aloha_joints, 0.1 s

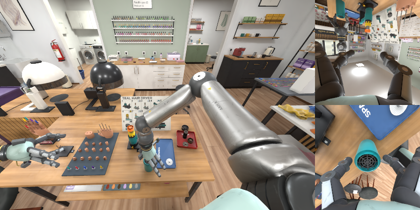R joints 102 22 -126 113 -57 -1 -30, 440 -108 86, -1 -1 -100, -89 -46 1, 73, tips 0 -47 145, 23 103 129, 0 45 146, -23 103 129. L joints 61 67 -61 85 -52 50 -50, 585 264 294, 16 -93 -34, 99 17 1, 61, tips 0 40 145, 23 -101 131, 0 -39 147, -23 -101 131. Torso joints 767. Base. Head -24 36. Camera 136 -33 729, 74 -32 -59, -40 -92 0
[1.071, 1.167, -1.072, 1.476, -0.911, 0.879, -0.869, 0.49, 0.000, 0.040, 0.145, 0.023, -0.101, 0.131, 0.000, -0.039, 0.147, -0.023, -0.101, 0.131, 1.780, 0.377, -2.203, 1.964, -0.992, -0.014, -0.530, 0.58, 0.000, -0.047, 0.145, 0.023, 0.103, 0.129, 0.000, 0.045, 0.146, -0.023, 0.103, 0.129, 0.767, 0.000, 0.000, 0.000, -0.413, 0.633]

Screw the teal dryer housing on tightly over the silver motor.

[1.070, 1.167, -1.072, 1.475, -0.910, 0.879, -0.870, 0.49, 0.000, 0.040, 0.145, 0.023, -0.103, 0.128, 0.000, -0.039, 0.147, -0.023, -0.103, 0.129, 1.773, 0.378, -2.202, 1.960, -0.994, -0.020, -0.534, 0.59, 0.000, -0.047, 0.145, 0.023, 0.103, 0.129, 0.000, 0.045, 0.146, -0.023, 0.103, 0.129, 0.768, 0.000, 0.000, 0.000, -0.410, 0.633]
